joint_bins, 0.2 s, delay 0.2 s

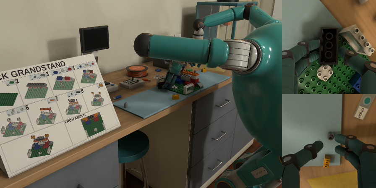R joints 128 72 -102 103 106 -75 53, 521 -216 71, 0 0 -100, 100 1 0, 20, tips 0 -19 146, 12 18 147, -12 18 147. L joints 110 60 -81 129 -118 87 51, 486 113 38, 45 6 -89, 63 -72 27, 32, tips 0 25 146, 12 -24 147, -12 -24 147. Torso joints 375. Base. Camera -319 1129 494, 65 -67 -37, -72 -70 0

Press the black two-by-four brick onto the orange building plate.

128 128 128 128 128 128 128 41 128 128 128 128 128 128 128 128 128 128 128 128 128 128 128 128 28 128 121 126 128 131 127 128 131 127 128 128 128 128
